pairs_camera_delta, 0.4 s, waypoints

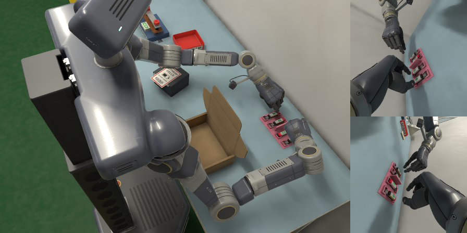R 457 61 1118, 49 9 87, -40 -86 31, 10, tips 15 29 125, 15 65 126, 6 43 74, -10 41 66, -21 39 59. L 402 -34 1211, 44 54 71, -42 -58 70, 10, tips 15 -29 124, 15 -64 125, 7 -44 64, -10 -42 58, -22 -41 52. Base. Camera 1032, -1 -57 -82

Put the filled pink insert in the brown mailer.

R: position x=+0 y=+0 z=+0 grip=-1 thumb thumb_x=+0 thumb_y=+0 thumb_z=+0 index index_x=+0 index_y=-1 index_z=+0 middle middle_x=+0 middle_y=+0 middle_z=+0 ring ring_x=+0 ring_y=+0 ring_z=+0 little little_x=+0 little_y=+0 little_z=+0 | L: position x=-2 y=-15 z=-22 rotation rx=+0.0 ry=+0.0 rz=+0.1 grip=+1 thumb thumb_x=+0 thumb_y=+1 thumb_z=+0 index index_x=+0 index_y=+0 index_z=+0 middle middle_x=+0 middle_y=+0 middle_z=+5 ring ring_x=+0 ring_y=+1 ring_z=+6 little little_x=+1 little_y=+1 little_z=+4 | base forward=+0 left=+0 turn_left=+0.0
